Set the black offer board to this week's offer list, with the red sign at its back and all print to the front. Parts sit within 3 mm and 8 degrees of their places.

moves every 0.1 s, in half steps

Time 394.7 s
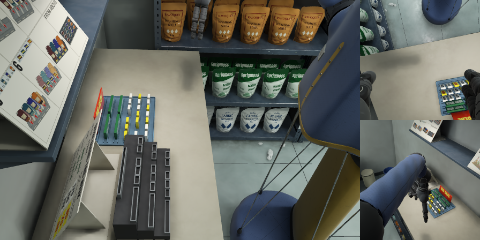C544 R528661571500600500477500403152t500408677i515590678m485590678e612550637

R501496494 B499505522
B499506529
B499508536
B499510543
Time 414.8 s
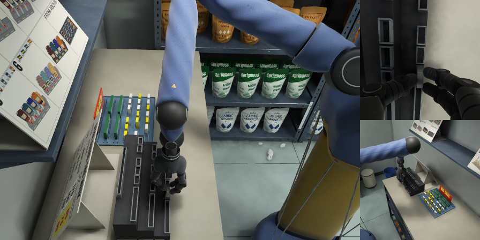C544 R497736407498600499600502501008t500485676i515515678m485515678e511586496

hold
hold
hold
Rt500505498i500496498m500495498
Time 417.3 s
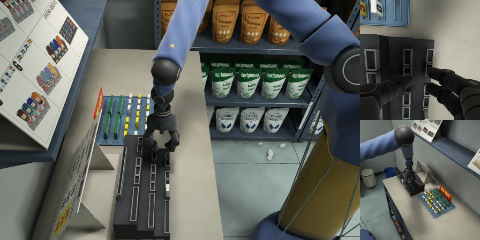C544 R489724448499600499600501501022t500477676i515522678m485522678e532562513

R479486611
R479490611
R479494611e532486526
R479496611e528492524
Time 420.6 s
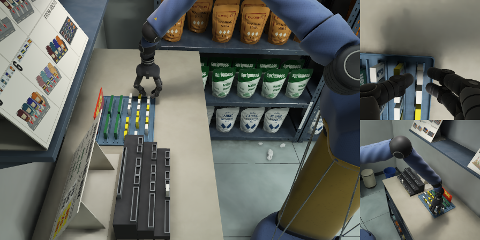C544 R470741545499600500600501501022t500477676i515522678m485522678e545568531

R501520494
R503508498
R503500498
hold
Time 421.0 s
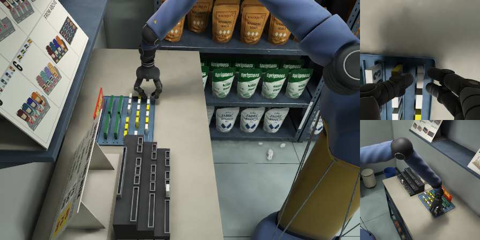C544 R470743544499600500600501501022t500477676i515522678m485522678e544570531

hold
Rt500504500i500497500m500496500
Rt500505500i500496500m500495500
Rt500505500i500496500m500495500
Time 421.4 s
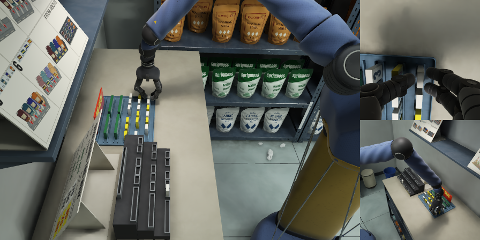C544 R470743544499600500600501501015t500481676i515519678m485518678e544570531

Rt500505500i500496500m500495500
Rt500505500i500496500m500495500
Rt500505500i500496500m500495500
Rt500501500i500499500m500499500
Rt500504498i500498499m500497498
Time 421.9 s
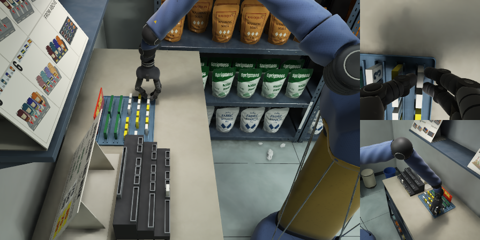C544 R470743544499600500600501501009t500484677i515516678m485515679e544570531

Rt500507497i500496498m500495497
Rt500508496i500495498m500493497
R500494497i500495498
R502474496i500494498
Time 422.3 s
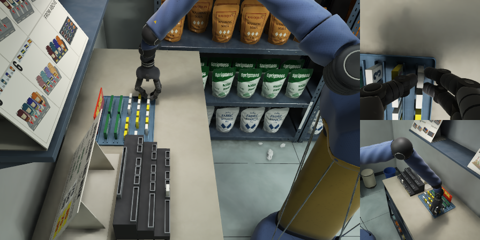C544 R470743544499600500600501501008t500485676i515516678m485515678e544570531

R504452495
R508430487e519466498
R512420473498500501500
R521424452498500504500
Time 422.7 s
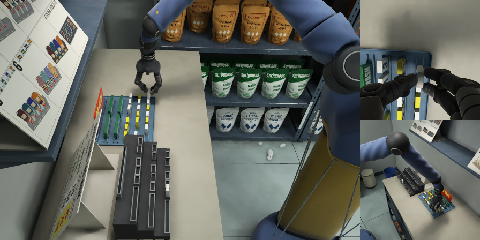C544 R471730542499600500600501501008t500485676i515516678m485515678e550561531

R528436431498500504500
R535456414498500504500
R539472403496500505500
R542486396495500504500
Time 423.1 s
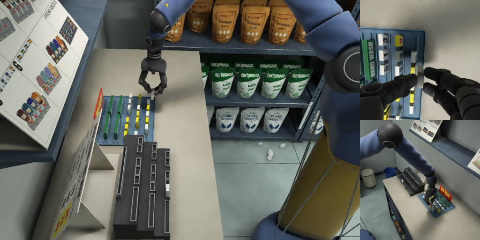C544 R477721525494600499600506501008t500485676i515516678m485515678e558550530

R543494395495500504500e509500506
R542500393496500505500
R541504394495500506500
R539504393495500506500
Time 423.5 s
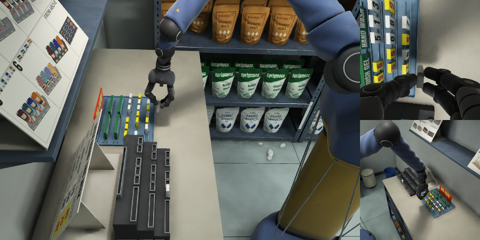C544 R485721503490599497600510501008t500485676i515516678m485515678e560549531

R537506392495500506500
R533506390496502508500e477522500
R531506392496502508500e473524498
R527504390495500506500e466526491
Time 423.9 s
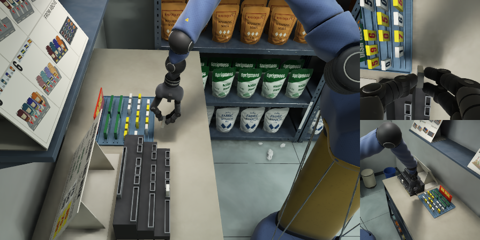C544 R492722480484599494599516500008t500485676i515516678m485515678e558551530

R525504391496500505500e458528484
R523506388496500505500e450532480
R520506387496500505500e445536477
R515506391495500506500e440538470
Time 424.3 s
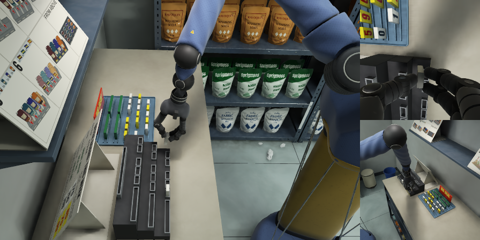C544 R496724458481598492598519499008t500485676i515516678m485515678e549556526

R513506388496500508500e435542467
R513504388e431550462
R511504389498500504500e432552456
R510504397498500504500
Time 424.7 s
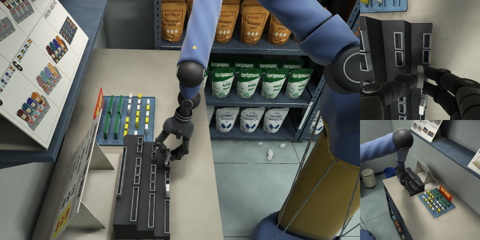C544 R497725434477597490597523499008t500485676i515516678m485515678e535565519

R511506409498500504500
R510510427
R507516447
R503522470
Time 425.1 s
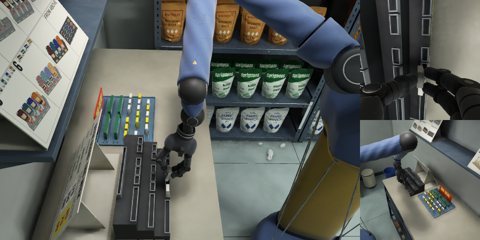C544 R499728418475596489597525498008t500485676i515516678m485515678e524573510

R503522490
R504514499
hold
hold
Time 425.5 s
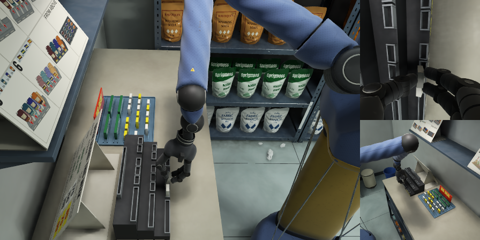C544 R499732417475596489597525498008t500485676i515516678m485515678e522576508

hold
hold
R504498502
hold
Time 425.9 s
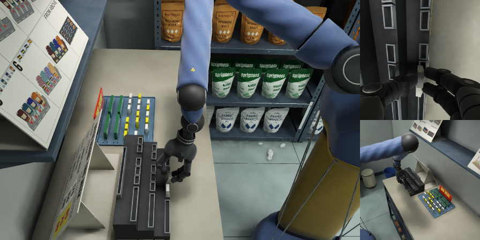C544 R499732417475596489597525499008t500485676i515516678m485515678e522576508

R504496502
hold
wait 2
R500506500502500499500
R500514500
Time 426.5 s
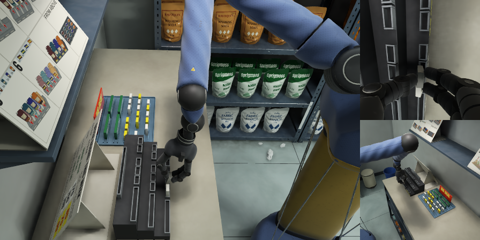C544 R499732417476596490597524499008t500485676i515516678m485515678e521576508

R502512503502498499500
R506504505
R509500506
R508498507500500497500
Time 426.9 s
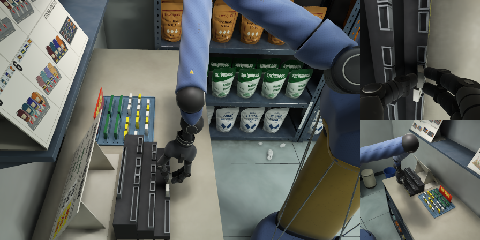C544 R499734418476597490597524500008t500485676i515516678m485515678e521577507

R500500503503500488500
R492502499507498480500
R488506494510498477500
R487506492510498477500
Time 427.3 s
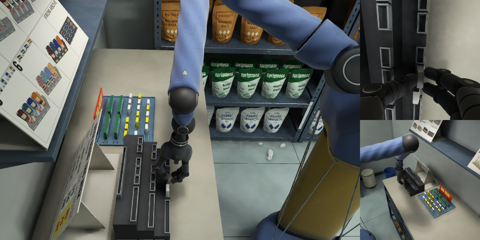C544 R498735418488599494599512501008t500485676i515516678m485515678e519579505

R490506493510500480500
R494504495510500483500
R498500497
hold
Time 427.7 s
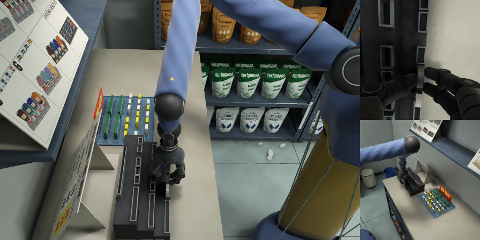C544 R497737417500600499600500502008t500485676i515516678m485515678e515583501

hold
Rt500505498i500495498m500495498
Rt500502499i500498499m500498499
Rt500499500i500501500m500501500
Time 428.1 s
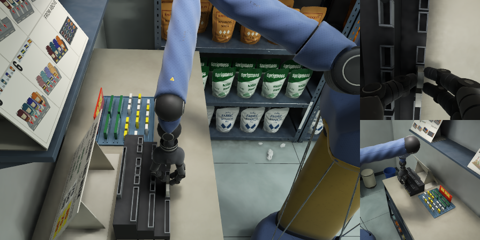C544 R497737417500600499600500502008t500485676i515516678m485515678e515583501

Rt500498500i500502500m500502500
Rt500497500i500504500m500503500
Rt500496500i500505500m500504500
Rt500495500m500505500
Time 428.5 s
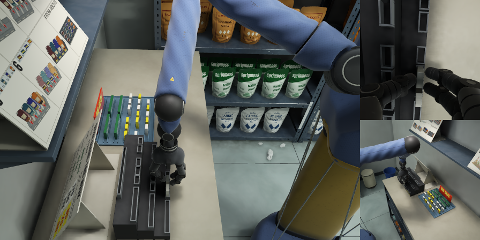C544 R497737417500600499600500502015t500481676i515519678m485518678e515583501

hold
hold
Rt500499500
R501494502
R501480502
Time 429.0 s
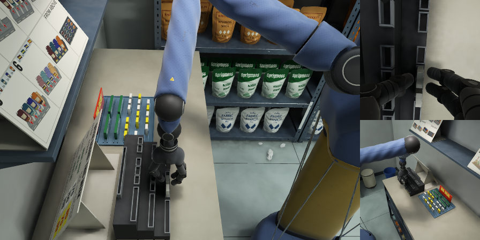C544 R496736417500600499600500502022t500477676i515522678m485522678e515583501

R502464506e511490514
R501458522
R499462541
R491470572
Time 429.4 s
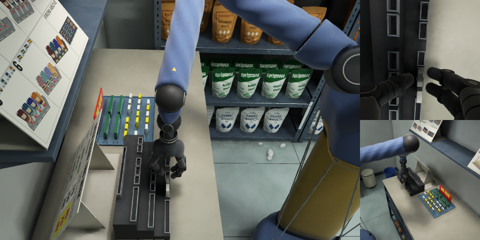C544 R496729421500600500600500502022t500477676i515522678m485522678e519577506

R487476590
R485480606e555450543
R485480609e554456542
R483482610e553456537
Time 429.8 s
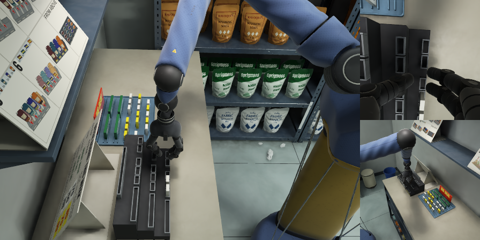C544 R493726442500600499600500502022t500477676i515522678m485522678e531566515

R482482609e548462531
R479486608e544470529
R475488606e538478527
R471494607e528486521
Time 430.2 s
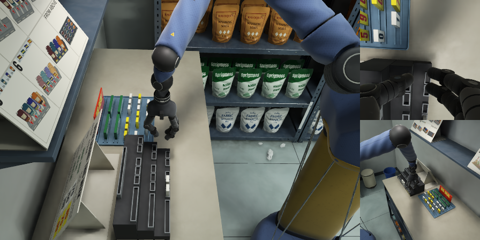C544 R488723464500600499600500502022t500477676i515522678m485522678e542558521

R469498606e522492516
R465500604e515498514
R463502603e508506511
R460506600503502500500e499512508
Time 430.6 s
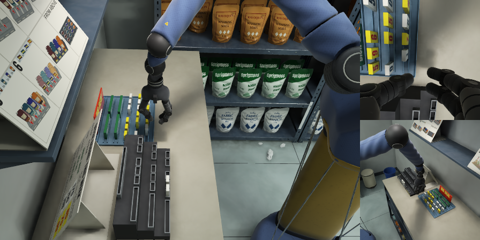C544 R481724487500600499600500502022t500477676i515522678m485522678e547556525

R457510600
R455512597501500502500
R452514596
R452514596
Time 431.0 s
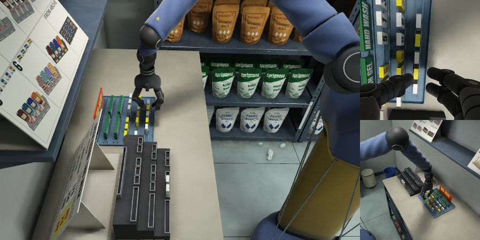C544 R472727508500600499600500502022t500477676i515522678m485522678e547558526

R453514593
R456514588e474540502
R462514579e474542502
R470516563e473540498
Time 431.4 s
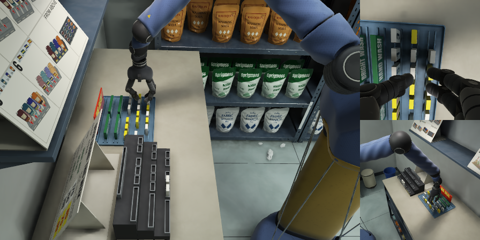C544 R462730527500600499600500502022t500477676i515522678m485522678e543564527

R477522545e472540496
R488524524e475538496
R496522508e478532497
R500514497
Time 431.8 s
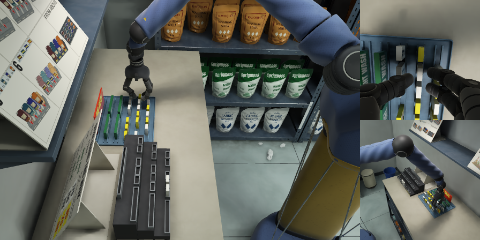C544 R459736534500600499600500502022t500477676i515522678m485522678e540569527

hold
hold
R503496498
hold
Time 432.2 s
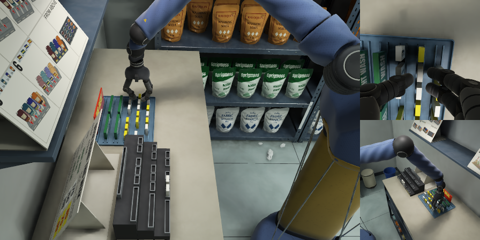C544 R459736534500600500600500502022t500477676i515522678m485522678e540570527

hold
R502498496
R501498494
hold
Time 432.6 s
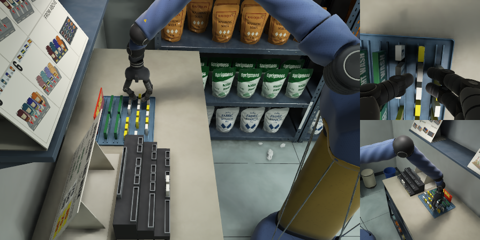C544 R459737533500600500600500502022t500477676i515522678m485522678e540570527

hold
hold
R502512499501502502500
R502526499
R500528497
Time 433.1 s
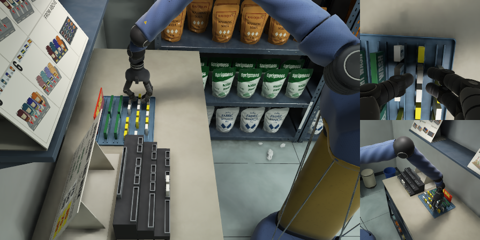C544 R459740533499600500600501501022t500477676i515522678m485522678e539572527

R500520497
hold
R503500498
hold
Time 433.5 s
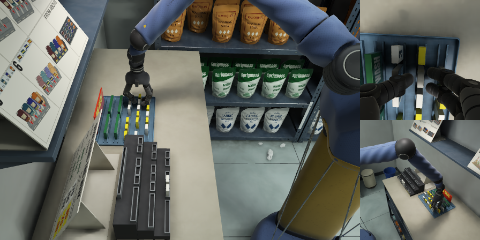C544 R459743533499600500600501501022t500477676i515522678m485522678e538573527

hold
hold
Rt500504500i500496500m500495500
hold
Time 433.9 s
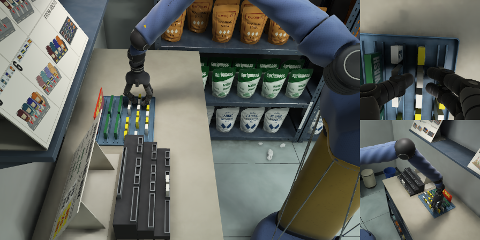C544 R459743533499600500600501501020t500478676i515521678m485521678e538574527

Rt500504500i500496500m500495500
Rt500504500i500496500m500495500
Rt500504500i500496500m500495500
Rt500504500i500496500m500495500
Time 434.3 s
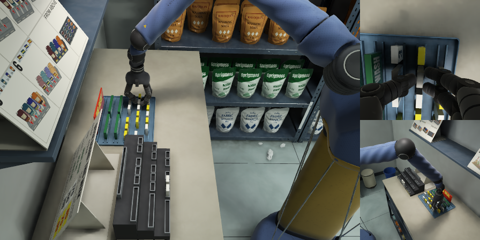C544 R459743533499600500600501501010t500483677i515516678m485515679e538573527

Rt500499500i500499500m500499500
Rt500503499i500498499m500497499
Rt500506497i500496498m500495497
Rt500508497i500495498m500494497
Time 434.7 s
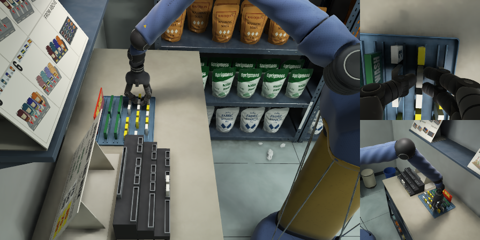C544 R459743533499600500600501501008t500484676i515515678m485514678e538573527

R500492497
R500474497m500494498
R502452496t500507497
R507426490e520468500
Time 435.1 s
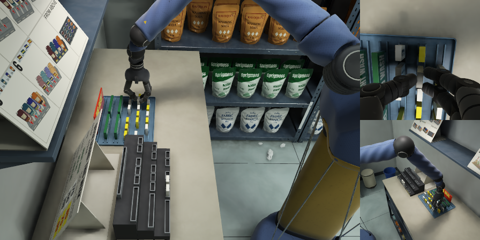C544 R458736533499600500600501501008t500484676i515515678m485514678e539570527

R514412475500502503500e530456503
R519412456498502504500e534450502
R526422438498500504500e533454500
R531440419496500505500e528466501
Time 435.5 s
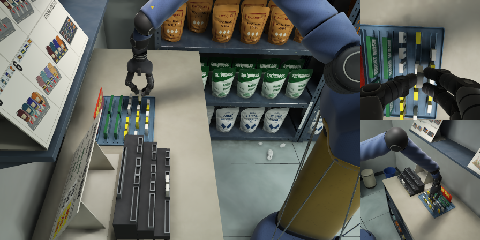C544 R463719523495600500600505500008t500484676i515515678m485514678e549558528

R537454410496500505500e524472502
R539468403496500505500e518482504
R539478398495500506500
R540484397495500506500
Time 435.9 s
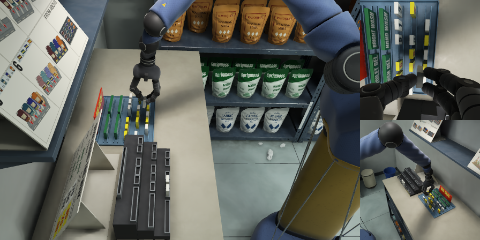C544 R470714503490600498600510500008t500484676i515515678m485514678e556551529

R541488399495500506500
R545492396495500506500
R541496399495500506500
R541500399495500506500e486516501
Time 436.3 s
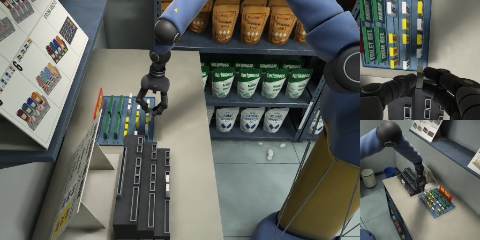C544 R478713482485599495599515499008t500484676i515515678m485514678e558549529

R542506396495500506500e479522498
R541508399498500507500e471524494
R541512399498500507500
R541516399495500506500
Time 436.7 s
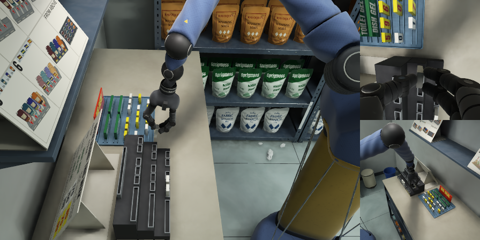C544 R486715460480598493598520499008t500484676i515515678m485514678e553553528

R543518400495500506500
R541520401496500505500
R541522401498498504500
R537524407498498504500
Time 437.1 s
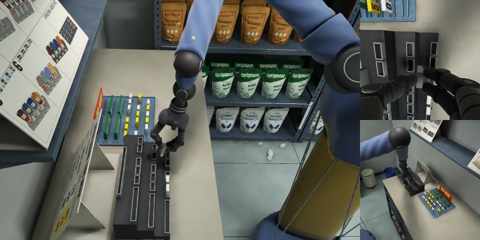C544 R494720440477597491597523499008t500484676i515515678m485514678e542559523

R537530412498500504500
R528538434e440556467
R520542457498500501500
R510536480
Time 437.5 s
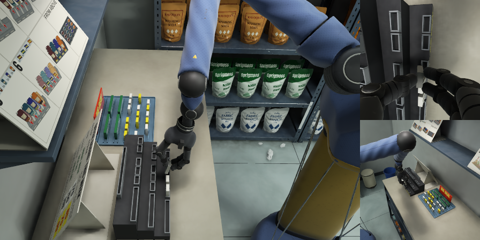C544 R498728427475596490597525498008t500484676i515515678m485514678e530569516

R505528494
R504514499
hold
hold
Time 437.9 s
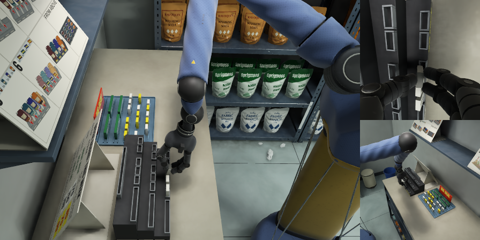C544 R499731427475596490597525498008t500484676i515515678m485514678e528572514

hold
hold
hold
R502498503
hold
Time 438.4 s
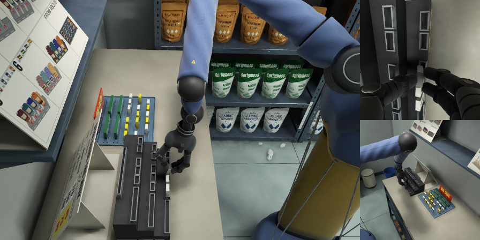C544 R499732427475596490597525498008t500484676i515515678m485514678e528572514

hold
R503498500
R503506500502498499500
R503512500
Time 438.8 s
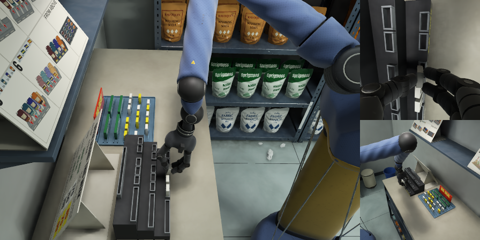C544 R499733427476596490597524499008t500484676i515515678m485514678e527572514

R504510502
R508504504
R509500506
R506498505500498497500
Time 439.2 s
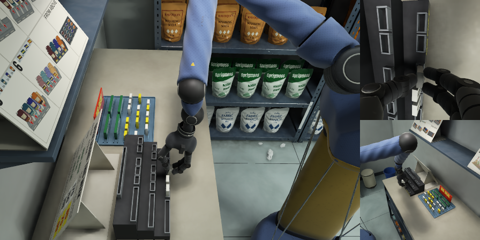C544 R500734428476597490597524500008t500484676i515515678m485514678e527573513

R500500503504498489500
R493502498508498481500
R488504494510498477500
R487506492510498477500
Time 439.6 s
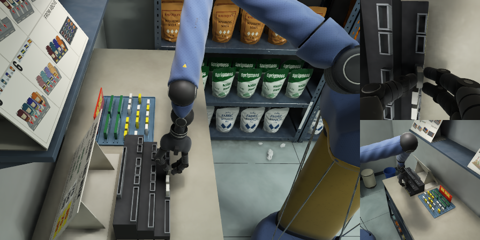C544 R498735428489599495599511502008t500484676i515515678m485514678e524574511

R488506494510500480500
R492504493510500483500
R496500495
R500498497502500496500
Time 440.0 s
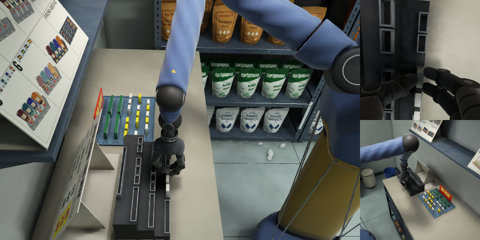C544 R497736427499600500600501503008t500484676i515515678m485514678e520578506

hold
hold
Rt500504498m500495498
Rt500502500i500499500m500498500
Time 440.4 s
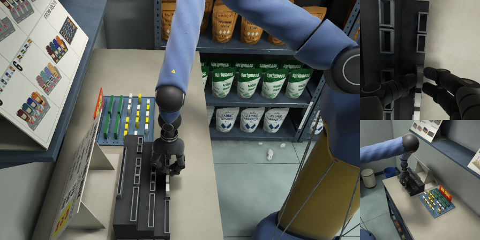C544 R497736427500600500600500503008t500484676i515515678m485514678e519578506

Rt500499500i500501500m500501500
Rt500498500i500502500m500502500
Rt500497500i500504500m500504500
Rt500496500i500505500m500505500
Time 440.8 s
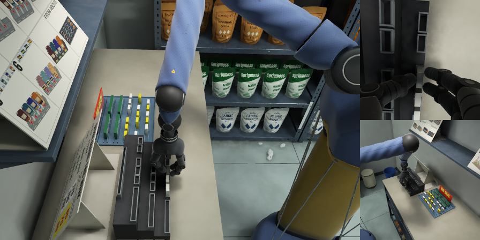C544 R497736427500600500600500503014t500481676i515518678m485517678e519578506

Rt500496500m500506500
Ri500503500m500504500
Rt500498500
hold
R503494500
